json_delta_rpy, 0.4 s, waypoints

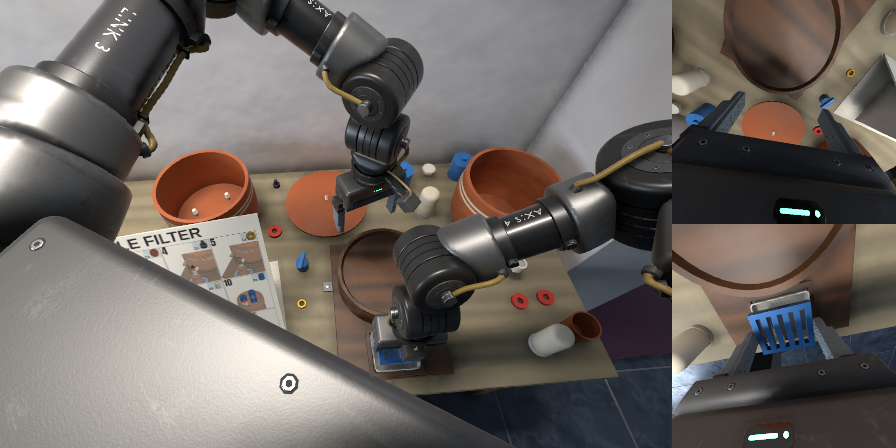R 291 -16 80, 0 0 -100, 49 -87 0, 77. L 460 131 192, 0 0 -100, -77 64 0, 102. Base. Head 26 57. Camera 114 30 717, 49 23 -84, 43 -90 0

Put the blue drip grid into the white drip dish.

{"right": {"position": {"x": -0.3, "y": 0.0, "z": -3.2}, "rotation": {"roll": 0.0, "pitch": -0.1, "yaw": 0.2}, "grip": 0.67}, "left": {"position": {"x": -0.2, "y": 0.0, "z": 0.0}, "rotation": {"roll": 0.3, "pitch": -0.2, "yaw": -0.2}}, "base": {"forward": 0.0, "left": 0.0, "turn_left": 0.1}, "head": {"pan": -0.8, "tilt": -0.2}}
